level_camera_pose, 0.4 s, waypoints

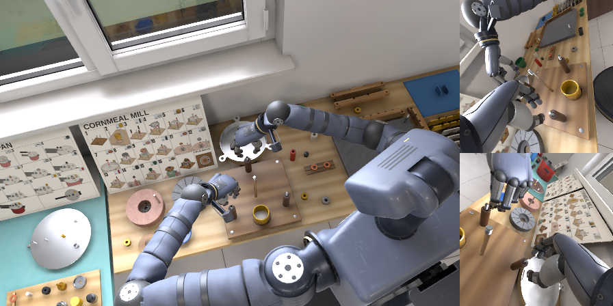R -43 1162 633, 1 100 1, -100 2 -7, 33, tips 15 23 124, 24 71 126, 6 71 125, -10 40 66, -21 39 59. L -107 1155 463, 0 100 0, -63 0 -78, 18, tips 15 -30 125, 24 -63 126, 6 -63 126, -10 -40 66, -22 -39 59. Base. Camera 1307, -8 88 48, 100 9 0
R489790408501600501400502493033t500500500i500500500m500500500r500500500l500500500 L473789366500600500437500422018t500500500i500500500m500500500r500500500l500500500 B500500500

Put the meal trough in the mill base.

R496794427515597518405519477021t500505500i500492499m500494500l500500499 L470788387485599498427487432018l501500500
